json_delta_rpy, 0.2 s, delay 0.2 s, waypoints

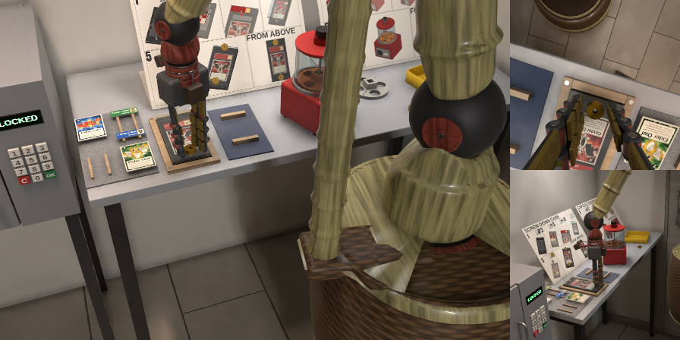R 375 382 46, 0 0 -100, -53 85 -1, 33. Camera -567 368 775, 75 -10 -65, -13 -99 0

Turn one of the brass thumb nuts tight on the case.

{"arm": {"position": {"x": -0.2, "y": -0.1, "z": 0.0}, "rotation": {"roll": -0.2, "pitch": 0.0, "yaw": 0.6}, "grip": 0.14}}
